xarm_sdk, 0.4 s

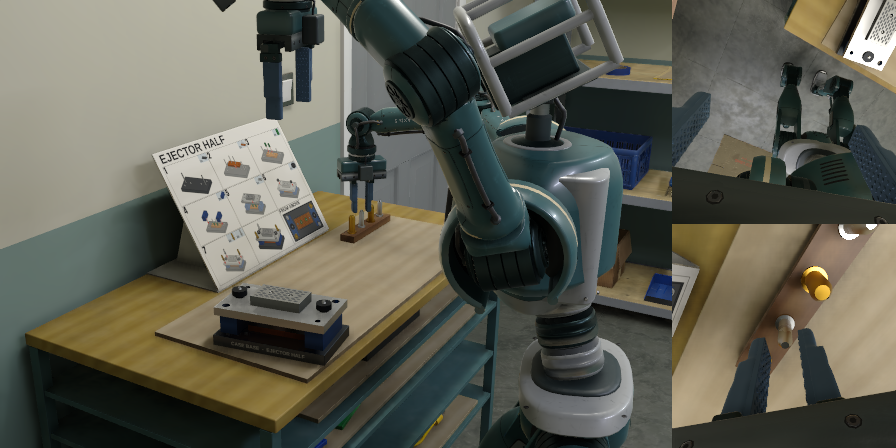R 450 -574 79, 0 1 -100, -87 -49 0, 23. L 347 230 496, 0 0 -100, 0 -100 0, 110. Base. Camera -13 1266 713, 26 -91 -34, -96 -27 0
right.set_servo_cartesian([450.1, -574.2, 78.7, -179.9, 0.3, -60.4])
right.set_gripper_position(181)
left.set_servo_cartesian([347.4, 230.5, 496.2, -180.0, 0.0, 0.1])
left.set_gripper_position(850)
base.move(0.0, 0.0, 0.0)

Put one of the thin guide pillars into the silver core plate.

right.set_servo_cartesian([450.2, -574.8, 53.3, -179.9, 0.2, -60.4])
left.set_servo_cartesian([347.3, 230.6, 496.2, -180.0, 0.0, 0.1])
